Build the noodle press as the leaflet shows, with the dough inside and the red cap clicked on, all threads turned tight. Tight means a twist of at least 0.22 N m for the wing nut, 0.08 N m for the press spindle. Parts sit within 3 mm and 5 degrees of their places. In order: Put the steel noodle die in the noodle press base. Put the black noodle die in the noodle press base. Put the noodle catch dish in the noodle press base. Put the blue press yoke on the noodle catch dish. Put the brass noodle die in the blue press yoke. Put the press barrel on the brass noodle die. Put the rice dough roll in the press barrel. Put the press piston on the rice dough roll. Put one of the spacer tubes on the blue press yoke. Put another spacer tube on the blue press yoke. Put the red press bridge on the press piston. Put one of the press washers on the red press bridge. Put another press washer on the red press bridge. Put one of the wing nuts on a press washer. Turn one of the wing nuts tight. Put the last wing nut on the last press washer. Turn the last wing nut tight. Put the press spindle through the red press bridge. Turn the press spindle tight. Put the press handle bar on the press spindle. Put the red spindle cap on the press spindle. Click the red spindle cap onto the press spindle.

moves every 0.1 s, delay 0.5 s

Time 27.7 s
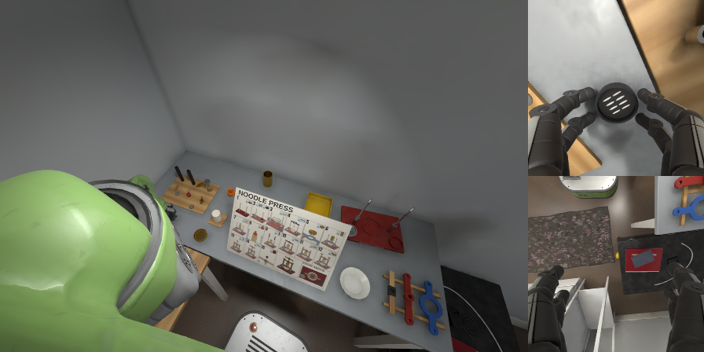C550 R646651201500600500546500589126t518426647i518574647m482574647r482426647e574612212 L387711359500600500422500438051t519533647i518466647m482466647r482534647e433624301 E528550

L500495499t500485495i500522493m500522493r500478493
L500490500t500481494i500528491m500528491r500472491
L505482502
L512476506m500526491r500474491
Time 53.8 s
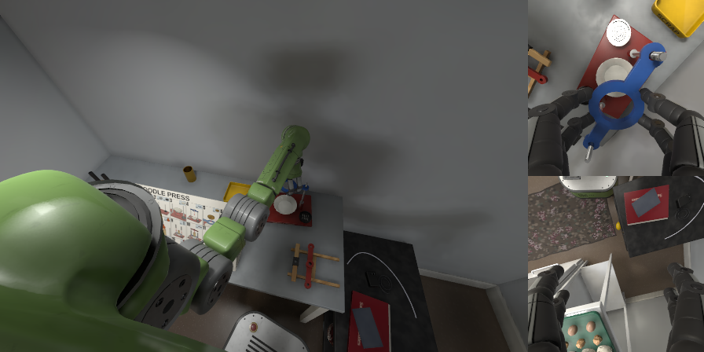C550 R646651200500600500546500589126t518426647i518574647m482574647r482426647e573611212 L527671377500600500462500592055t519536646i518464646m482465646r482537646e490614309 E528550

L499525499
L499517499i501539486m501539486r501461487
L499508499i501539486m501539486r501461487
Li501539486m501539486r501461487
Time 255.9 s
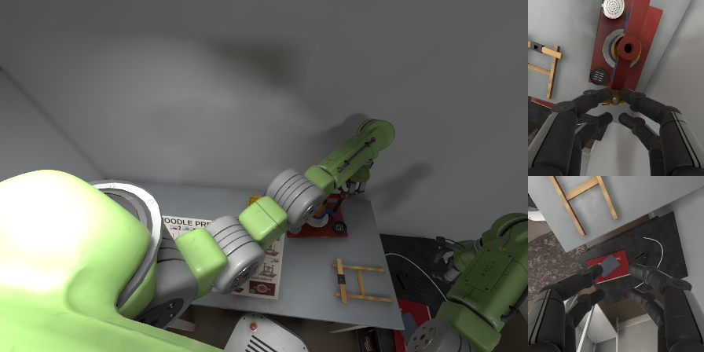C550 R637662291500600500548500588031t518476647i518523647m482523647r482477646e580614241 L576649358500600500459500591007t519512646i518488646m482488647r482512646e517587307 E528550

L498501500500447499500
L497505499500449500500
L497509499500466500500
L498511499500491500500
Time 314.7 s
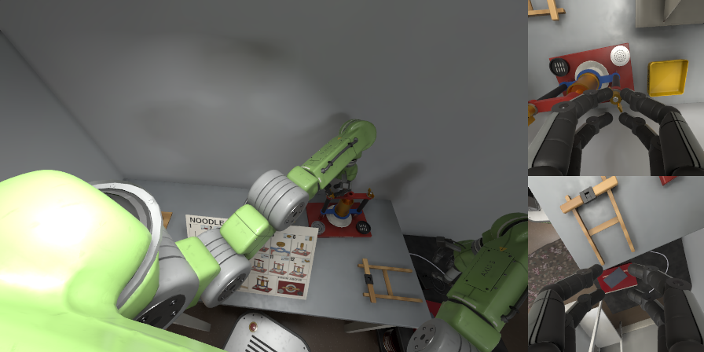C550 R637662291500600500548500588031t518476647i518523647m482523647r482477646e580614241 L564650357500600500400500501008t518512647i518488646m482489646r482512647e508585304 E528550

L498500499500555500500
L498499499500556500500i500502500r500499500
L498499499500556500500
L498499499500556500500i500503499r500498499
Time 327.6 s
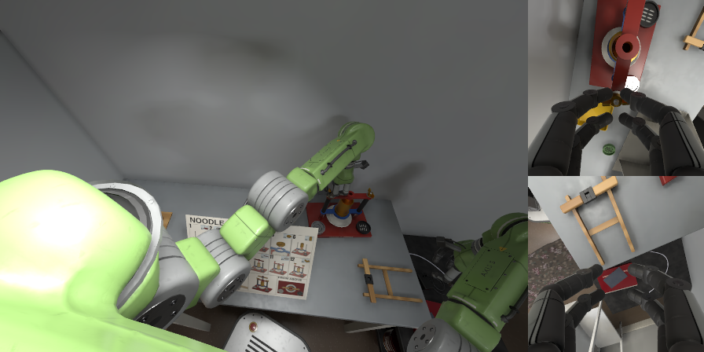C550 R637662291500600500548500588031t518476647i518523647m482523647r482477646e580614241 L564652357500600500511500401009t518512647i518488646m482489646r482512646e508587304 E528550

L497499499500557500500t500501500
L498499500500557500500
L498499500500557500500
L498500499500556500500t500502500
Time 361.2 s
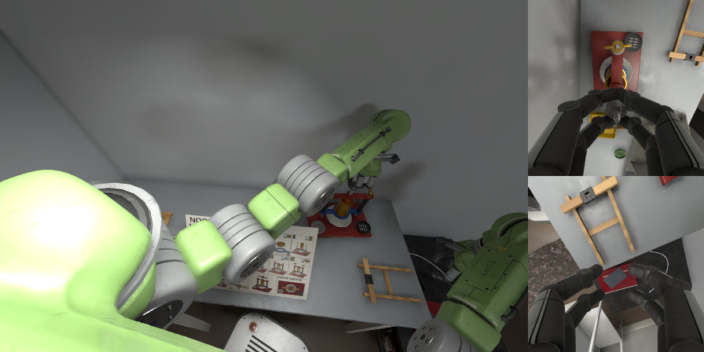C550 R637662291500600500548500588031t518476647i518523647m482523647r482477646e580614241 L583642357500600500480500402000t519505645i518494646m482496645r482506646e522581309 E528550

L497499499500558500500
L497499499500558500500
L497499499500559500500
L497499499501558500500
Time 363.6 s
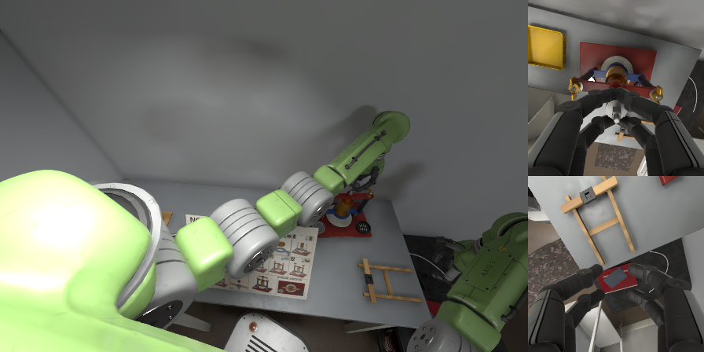C550 R637662291500600500548500588031t518476647i518523647m482523647r482477646e580614241 L583643357500600500600500508000t519504645i518494646m482496645r482506646e524593310 E528550

hold
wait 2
L498499499500500500500
Lt499485491i500524485m500522486r500476486
Lt499486491r500477486
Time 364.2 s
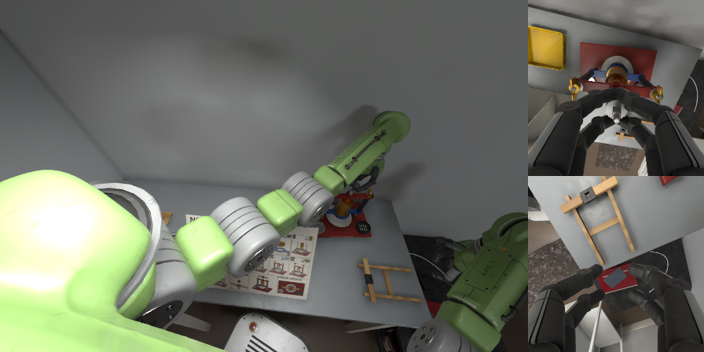C550 R637662291500600500548500588031t518476647i518523647m482523647r482477646e580614241 L583643357499600500600501508000t519505645i518494646m482496645r482506646e524594310 E528550

Li500523486m500521486
Lr500478486
L498498500500499499500t499490493i500518489m500516489r500482489
L499498500500497499500t499500498i500505496m500503496r500495496
L499497501501496499500t499511501i500491501m500489501r500510501
L499497501501496499500t499514502i500486502m500485502r500514502
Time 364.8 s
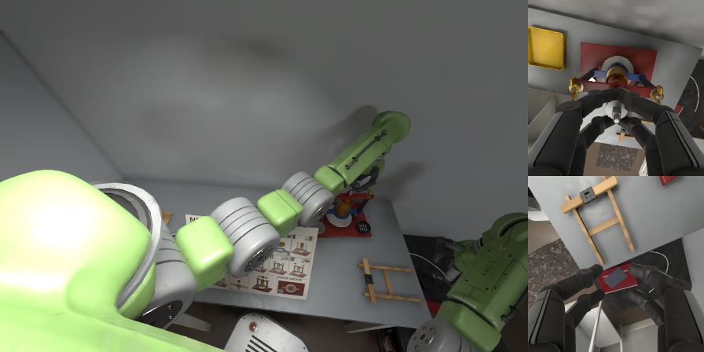C550 R637662291500600500548500588031t518476647i518523647m482523647r482477646e580614241 L583643357499600500600501508000t519505645i518494646m482496645r482506646e524593310 E528550

L498497500500492500500t499513502i500487502m500485503r500515502
L497499500500487500500t500505501r500508501
L498499499500474500500i500499500m500498501r500501500
L498499498500457500500t500498500m500502500r500498500
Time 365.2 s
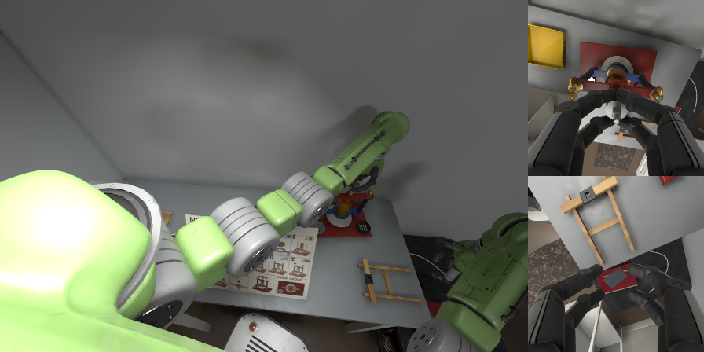C550 R637662291500600500548500588031t518476647i518523647m482523647r482477646e580614241 L583643357500600500599500511000t519508644i518493645m482493644r482507644e524594310 E528550

L498499498500446500500i500502500m500503500
L498500498500442500500t500498500i500502500m500503500r500498500
L498499499500441500500
L498498499500441499500
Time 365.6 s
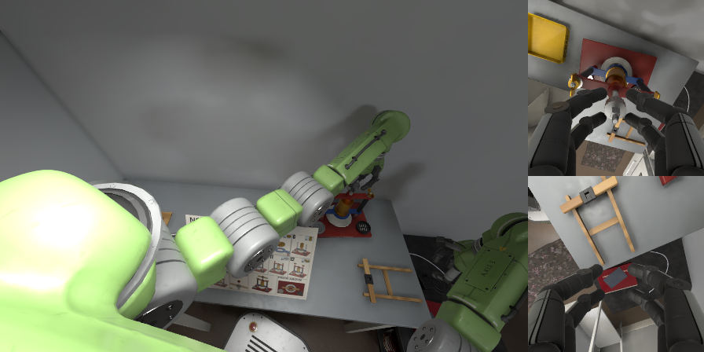C550 R637662291500600500548500588031t518476647i518523647m482523647r482477646e580614241 L583643358500600500595500532023t518519646i518480647m482479647r482520646e523593310 E528550

L497499499500442499500i500501500m500501500r500499500
L497500499499441500500
L498499500499441500500t500499500i500501500m500501500r500499500
L498499499500441500500
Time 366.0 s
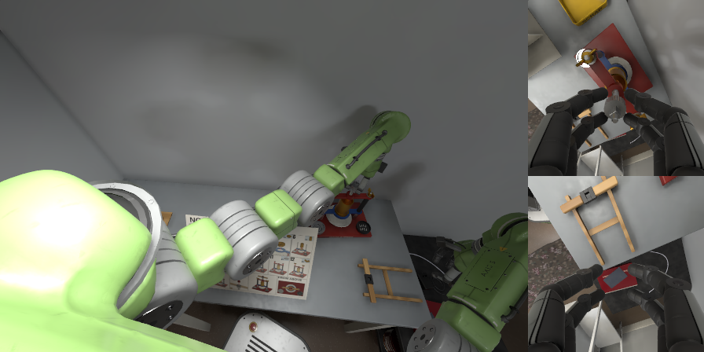C550 R637662291500600500548500588031t518476647i518523647m482523647r482477646e580614241 L583643358500600500542500591019t518517646i518483647m482482647r482518646e523591309 E528550

L498499499500442500500
L498499498500442500500
L498498499500442500500
L498499499500442500500
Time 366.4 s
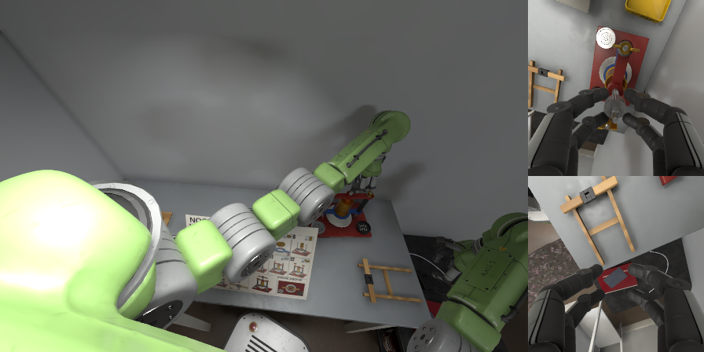C550 R637662291500600500548500588031t518476647i518523647m482523647r482477646e580614241 L583643358500600500460500592017t518517646i518483647m482483647r482517646e523588309 E528550

L498499500500441499500
L498499499500441499500
L498499499500441500500
L498498499500442500500
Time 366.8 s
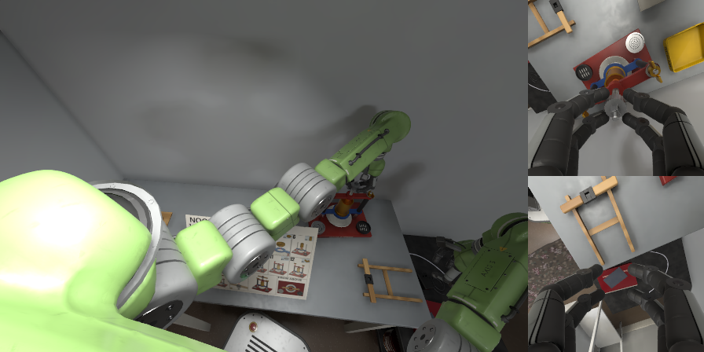C550 R637662291500600500548500588031t518476647i518523647m482523647r482477646e580614241 L583643357499600500405500531016t518516646i518484647m482484647r482517646e523585309 E528550

L498499499500442500500
L498499499500442499500
L498499499500442500500
L497499499500441500500
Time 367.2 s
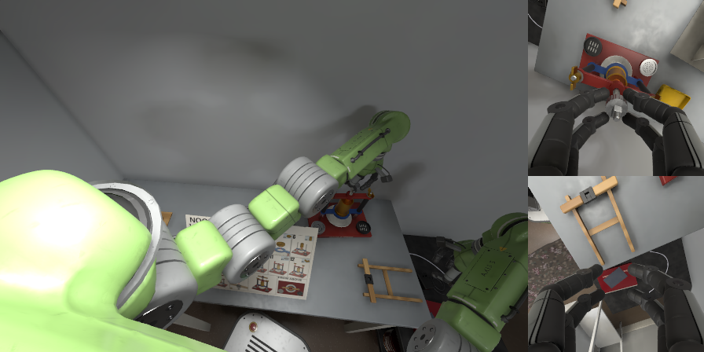C550 R637662291500600500548500588031t518476647i518523647m482523647r482477646e580614241 L583643358500600500414500449016t518516646i518484647m482484647r482517646e523579309 E528550

L498499499500441500500
L498499499500441499500
L498499499500442500500
L498499499500442500500
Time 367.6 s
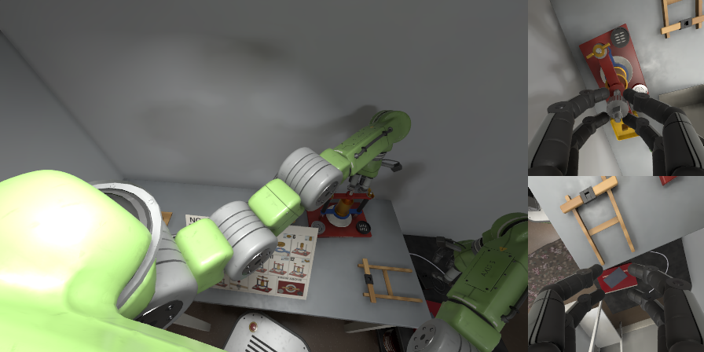C550 R637662291500600500548500588031t518476647i518523647m482523647r482477646e580614241 L583643358500600500480500402016t518516646i518484647m482484647r482517646e523574309 E528550

L498499499500456500500
L498499499500479500500
L498499499500495500500
Le499529499
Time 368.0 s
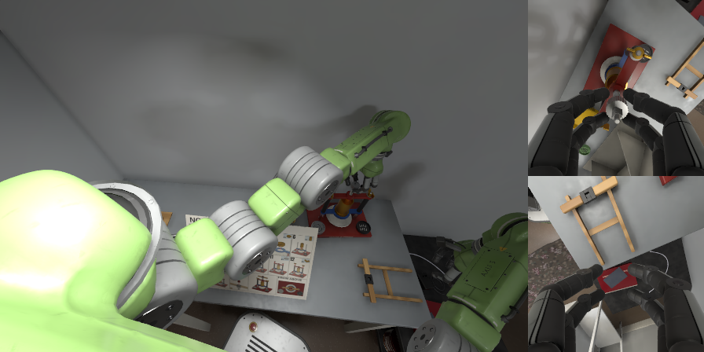C550 R637662291500600500548500588031t518476647i518523647m482523647r482477646e580614241 L583643358500600500560500420016t518516646i518484647m482484647r482517646e523574309 E528550

Le499529499
Le499529499
Le499529499
L497500499
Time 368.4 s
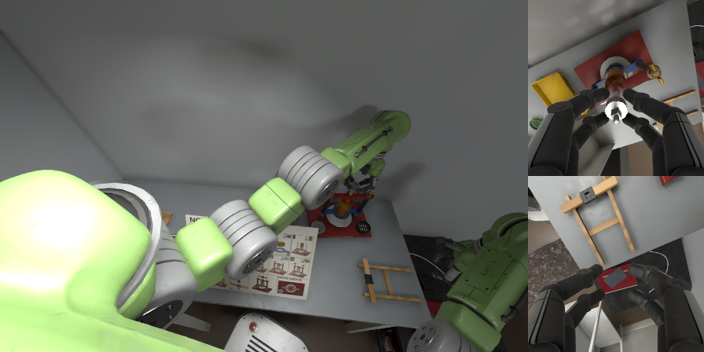C550 R637662291500600500548500588031t518476647i518523647m482523647r482477646e580614241 L583643358500600500586500450016t518516646i518484647m482484647r482517646e523574309 E528550

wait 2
Lt500501500i500501500m500501500
L498498498t500496500i500505500m500505500r500496500
L498498497500502500500
L498498498500504500500i500505500m500505500r500496500
L497499498500505500500t500496501i500505500m500506500r500496501
L497499499500509499500t500496501i500505500m500506500r500496501
L498500499500517499500t500496500i500506500m500500499r500495500
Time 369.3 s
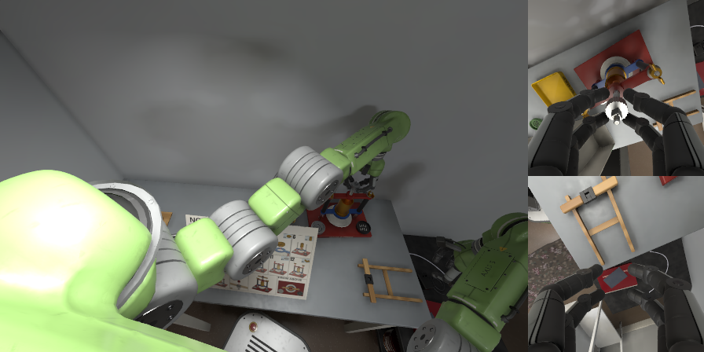C550 R637662291500600500548500588031t518476647i518523647m482523647r482477646e580614241 L583643358500600500586500450015t518516646i518485647m482485647r482516646e523574309 E528550

L498500499500533500500t500494499r500493499
L498500499501548500500t500496498i500506497m500506497r500493497
L498500499501556500500t500490495i500515492m500518493r500485492
L498499499500558500500t500484491i500524486m500527487r500476486
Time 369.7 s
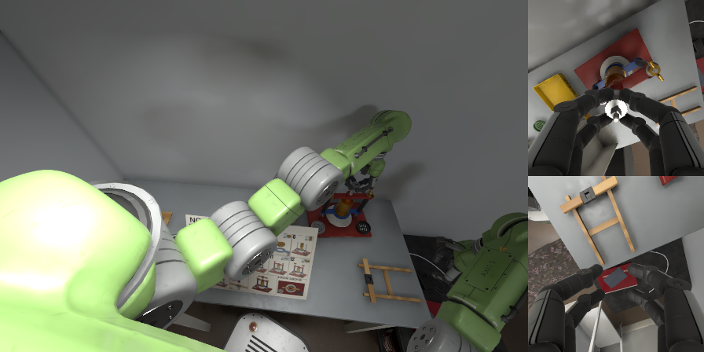C550 R637662291500600500548500588031t518476647i518523647m482523647r482477646e580614241 L583642357500600500582500442004t518510647i518490647m482491647r482511647e522575309 E528550

L498499499500558500500t500483491i500526485m500526486r500475486
L498498499500559500500
L498498498500559500500
L498498498500558500500
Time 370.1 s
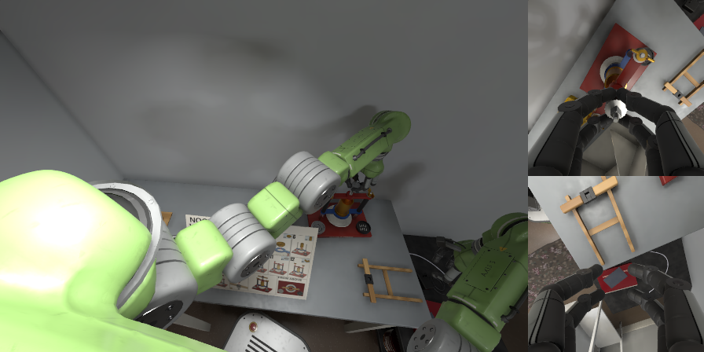C550 R637662291500600500548500588031t518476647i518523647m482523647r482477646e580614241 L583643357500600500533500406000t519507646i518493647m482493646r482507646e522578308 E528550

L498498498500558500500
L497499499500558500500
L497498499500558500500
L497498499500559500500
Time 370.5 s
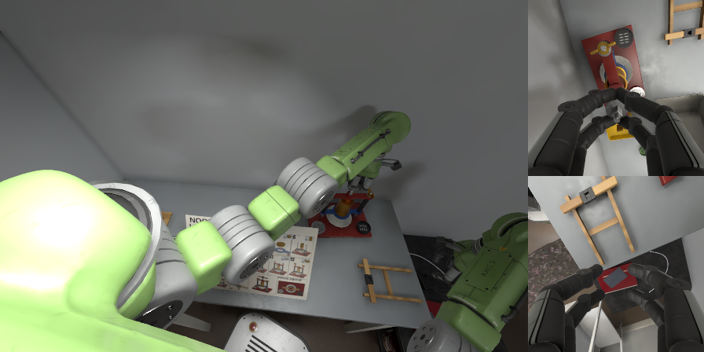C550 R637662291500600500548500588031t518476647i518523647m482523647r482477646e580614240 L583643357500600500452500412000t519505645i518494646m482496645r482507646e522582308 E528550

L497499499500559500500
L497498499500558500500
L497498499500558500500
L497499499500558500500
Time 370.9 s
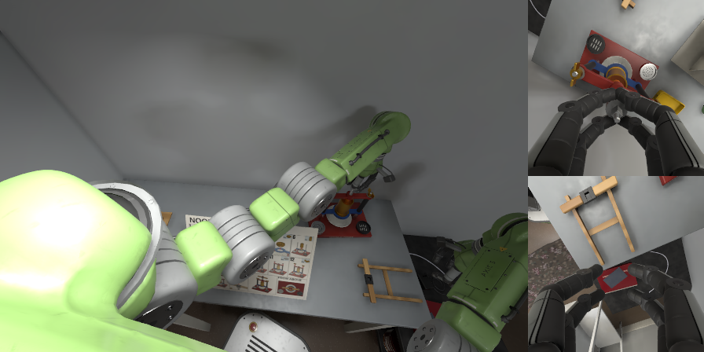C550 R637662291500600500548500588031t518476647i518523647m482523647r482477646e579614240 L583643357500600500403500477000t519505645i518494646m482496645r482507646e522585309 E528550

L497498499500558499500
L497498499500559499500
L497499500501558500500
L497498500501558500500
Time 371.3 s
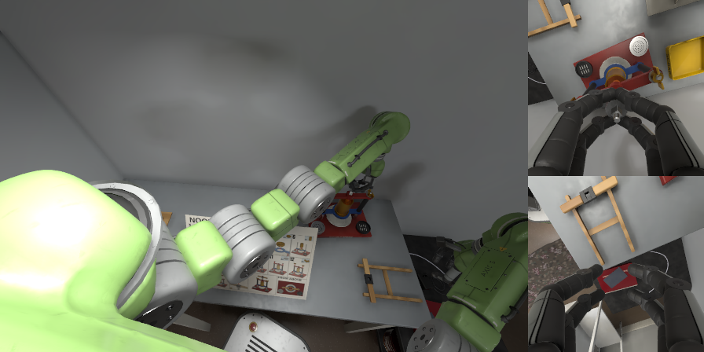C550 R637662291500600500548500588031t518476647i518523647m482523647r482477646e579614241 L583643357500600500418500558000t519505645i518494646m482496645r482507646e523588309 E528550

L498498500500558500500
L498499500500559500500
L498499500500559500500
L498498500501558499500
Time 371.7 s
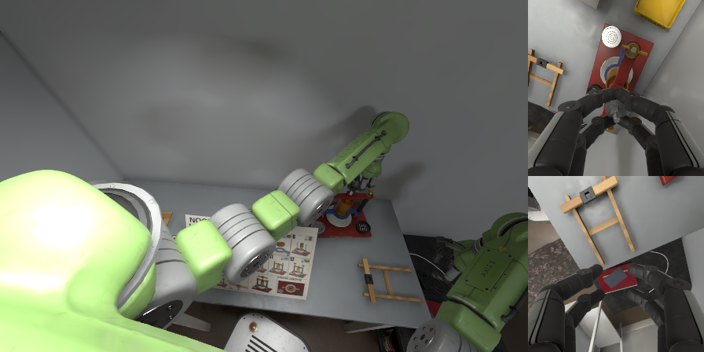C550 R637662291500600500548500588031t518476647i518523647m482523647r482477646e579614241 L583644357500600500489500599000t519505645i518494646m482496645r482506646e523591309 E528550

L498498500501558499500
L498498500500554500500
L498498500500535500500
hold
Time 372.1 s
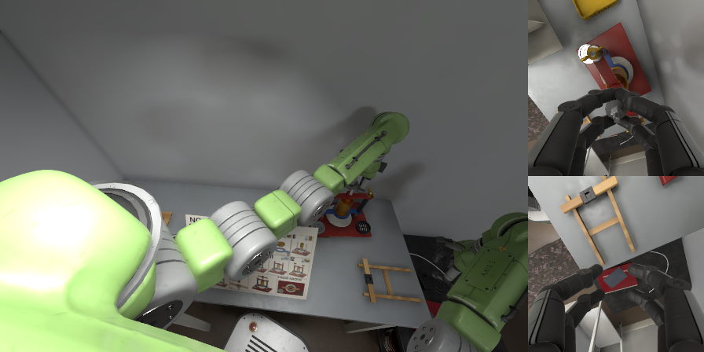C550 R637662291500600500548500588031t518476647i518523647m482523647r482477646e580614241 L583644357499600499567501574000t519505645i518494646m482496645r482507646e523592310 E528550

hold
hold
L499499499t499487493i500522487m500520489r500478488
L499500499500498500500t499496497i500510494m500508495r500490494
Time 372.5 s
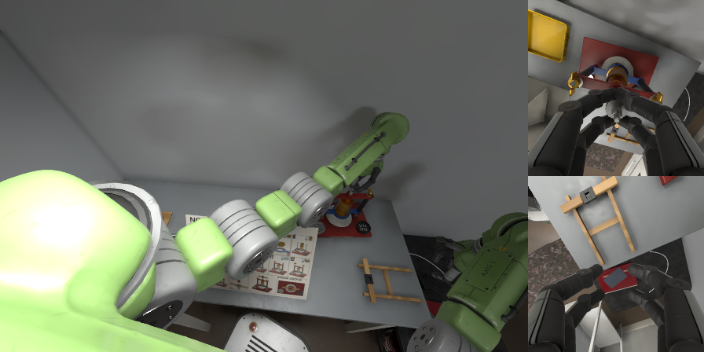C550 R637662291500600500548500588031t518476647i518523647m482523647r482477646e580614241 L583644357499600500599501512000t519505645i518494646m482496645r482507646e523593310 E528550

L499500499500496500500t499507500i500496499m500494500r500504499
L499500499500494500500t499511502i500490501m500489502r500509501
L499499499500490499500t499511502i500489501m500488502r500510502
L498499499500483500500t499508502i500490501m500488502r500509502
L498499499500466500500t500502500i500496500m500494500r500503500
L498499498500451500500i500499500m500499500
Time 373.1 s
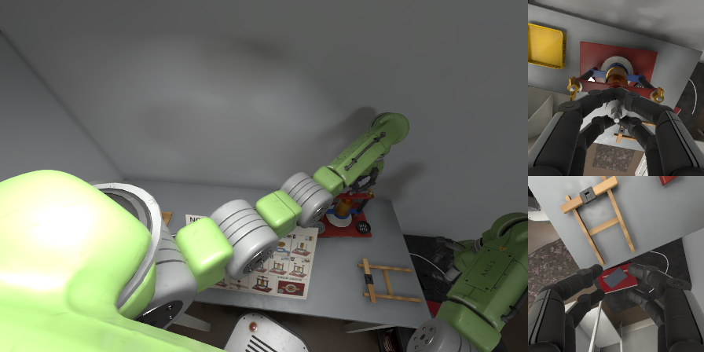C550 R637662291500600500548500588031t518476647i518523647m482523647r482477646e580614241 L583644357500600500599501512000t519505645i518493646m482495645r482507646e523593310 E528550

L497499498500443500500i500502500m500502500r500499500
L498499499500441500500
L498499499500441500500
L498499499500442500500
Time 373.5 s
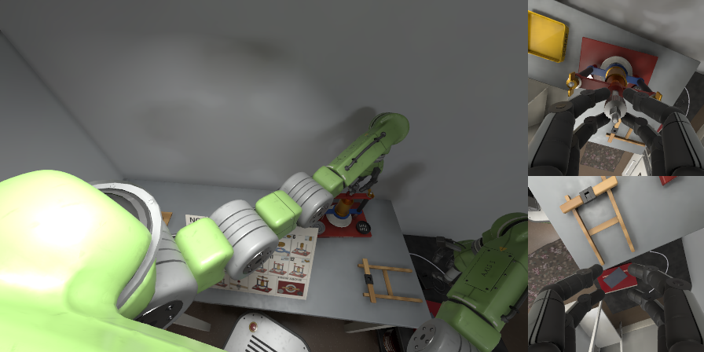C550 R637662291500600500548500588031t518476647i518523647m482523647r482477646e580614241 L583644357500600500595500532019t518517647i518483647m482483647r482517647e523593309 E528550

L498499499500441500500
L498499499500441500500e500496501
L498499499500441500500
L498499499500441500500
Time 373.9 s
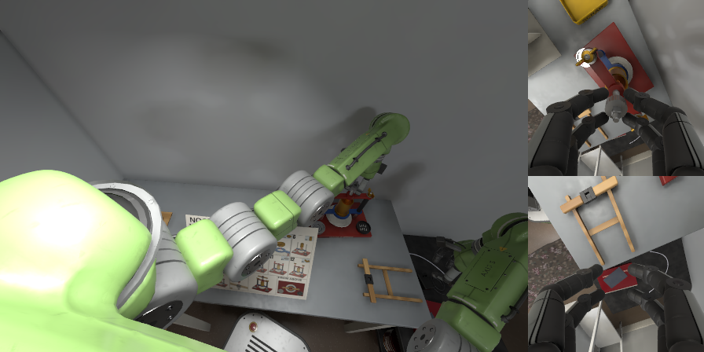C550 R637662291500600500548500588031t518476647i518523647m482523647r482477646e580614241 L583644357500600500542500591017t518517647i518484647m482483647r482516647e523591309 E528550

L498499499500441499500
L498499499500441499500
L497499499500442500500
L497499499500441500500
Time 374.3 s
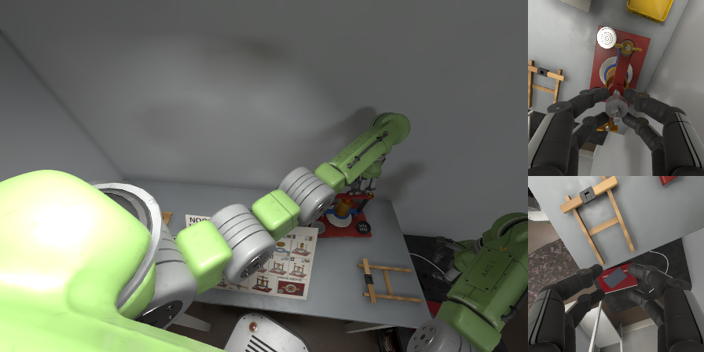C550 R637661291500600500548500588031t518476647i518523647m482523647r482477646e580614241 L583643357500600500460500592017t519517647i518484647m482484647r482516647e523588309 E528550

L498499499500441500500
L498499499500441500500
L498498499500442499500
L498499499500441499500
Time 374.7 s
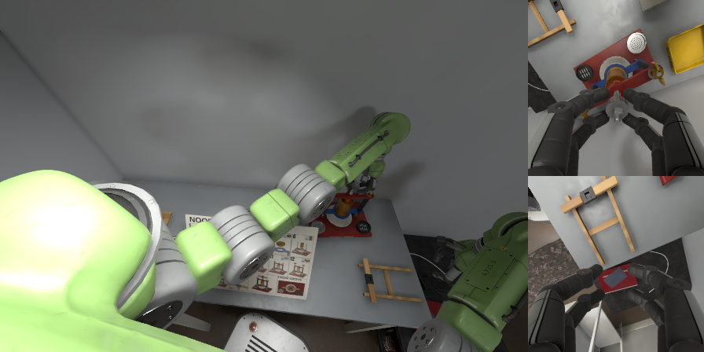C550 R637661291500600500548500588031t518476647i518523647m482523647r482477646e580614241 L583643357500600500405500530017t519517647i518484647m482484647r482516647e523584309 E528550

L498499499500441500500
L498499499500441500500
L498499499500442500500
L498500499500445500500
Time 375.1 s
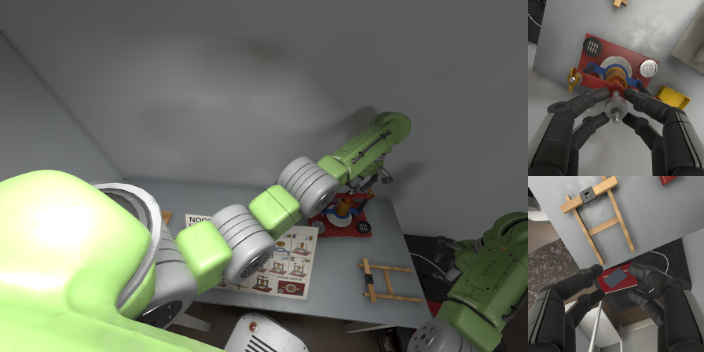C550 R637661291500600500548500588031t518476647i518523647m482523647r482477646e580614241 L583643357499600500414499448017t519517647i518484647m482484647r482516647e522579308 E528550

L498499499500465499500
L498499499500486499500
hold
hold
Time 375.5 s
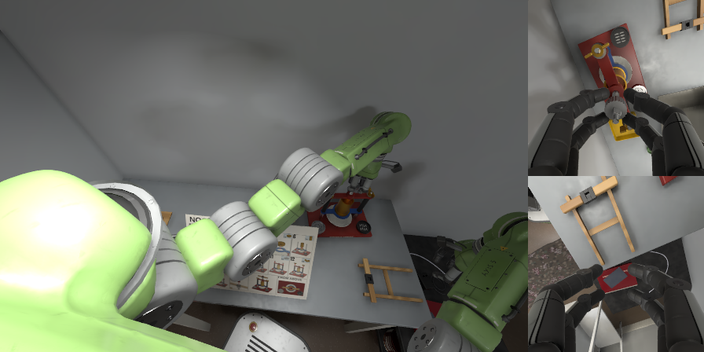C550 R637661291500600500548500588031t518476647i518523647m482523647r482477646e580614241 L583643357500600500483500402017t519517647i518484647m482484647r482516647e523574309 E528550

L497499499500502500500t500497500i500503500m500503500r500497500
L496498499500503500500t500495500i500505500m500505500r500494500
L496498500500503500500t500495500i500505500m500505500
L497499500500505500500t500495500i500505500m500505500r500494500
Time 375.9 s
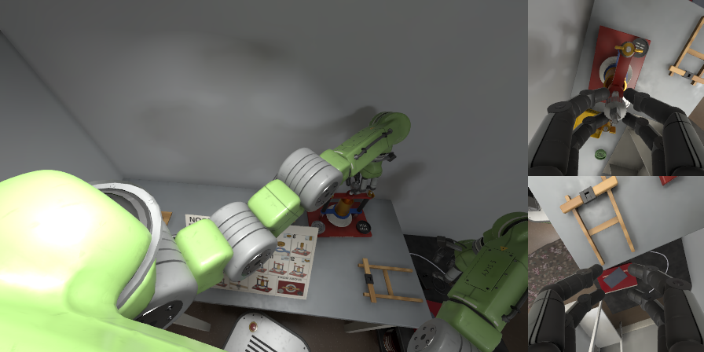C550 R637661291500600500548500588031t518476647i518523647m482523647r482477646e580614241 L583643357500600500525500403017t519517647i518484647m482484647r482516647e523575309 E528550

L498499499500510500500t500499500i500505500m500505500r500494500
L498499498500517500500i500505500m500505500r500494500
L498499499500532500500t500501500i500500499m500506500
L498500499500547500500t500495498i500506497m500506497r500493497
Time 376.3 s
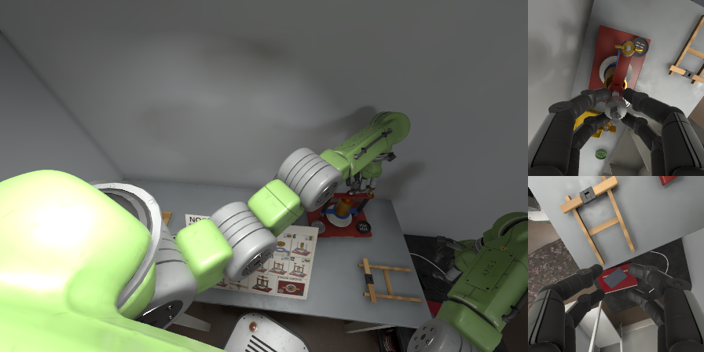C550 R637661291500600500548500588031t518476647i518523647m482523647r482477646e580614241 L583643357500600500522500402010t518513647i518487647m482487647r482513647e522575309 E528550

L498500499500555499500t500488495i500516492m500514492r500484491
L498500498500558499500t500482491i500526486m500521487r500476485
L498499498501557500500t500483492i500526486m500524486r500475485
L497498499501557500500
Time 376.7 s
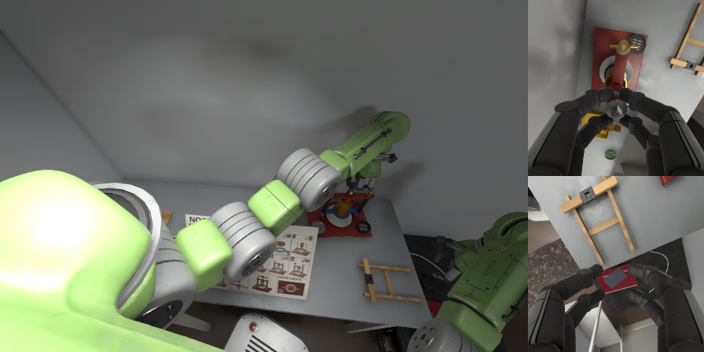C550 R637661291500600500548500588031t518476647i518523647m482523647r482477646e580614241 L583643357500600500503500400005t519511647i518490647m482492647r482508648e522576309 E528550

L497498499500557500500
L497498499500557500500
L497498499500558500500
L497499499500558500500r500475486
